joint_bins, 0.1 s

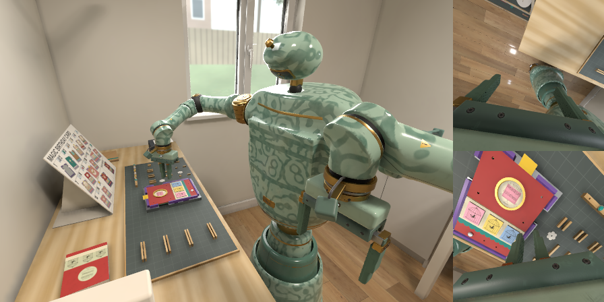R joints 81 83 -88 117 -126 91 -30, 386 -411 69, 0 1 -100, 61 -79 0, 20. L joints 106 79 -77 135 153 -130 105, 335 319 250, -1 0 -100, -1 -100 0, 110. Torso joints 289. Base. Camera 651 453 555, -52 -76 -39, -83 56 1

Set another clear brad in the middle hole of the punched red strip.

128 126 130 111 133 128 118 48 128 128 128 128 128 128 128 255 128 128 128 128
